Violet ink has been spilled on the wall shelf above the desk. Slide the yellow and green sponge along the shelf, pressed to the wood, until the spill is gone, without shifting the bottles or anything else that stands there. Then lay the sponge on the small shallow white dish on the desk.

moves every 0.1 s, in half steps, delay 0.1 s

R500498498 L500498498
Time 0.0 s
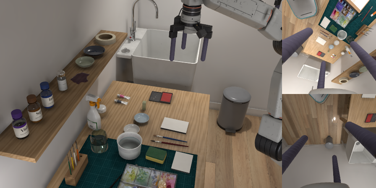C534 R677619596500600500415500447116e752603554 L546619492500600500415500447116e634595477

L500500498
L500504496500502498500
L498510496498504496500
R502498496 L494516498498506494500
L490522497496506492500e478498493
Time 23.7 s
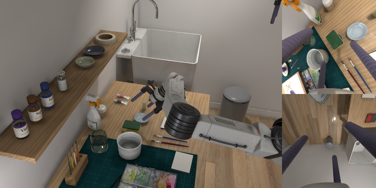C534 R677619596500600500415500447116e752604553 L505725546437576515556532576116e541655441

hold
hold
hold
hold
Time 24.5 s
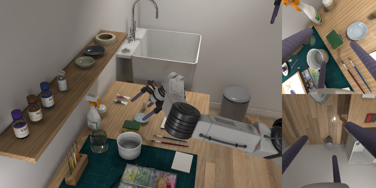C534 R677619596500600500415500447116e752604553 L504726547437576514556532576116e541655441

hold
hold
hold
hold
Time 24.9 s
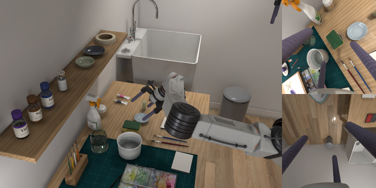C534 R677619596500600500415500447116e752604553 L504726547437576514556532576116e541655441

hold
hold
hold
hold
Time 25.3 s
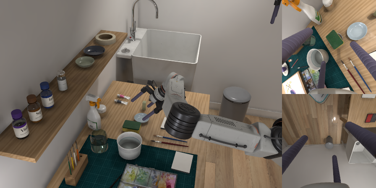C534 R677619596500600500415500447116e752604553 L504726547437576514556532576116e541655441

done
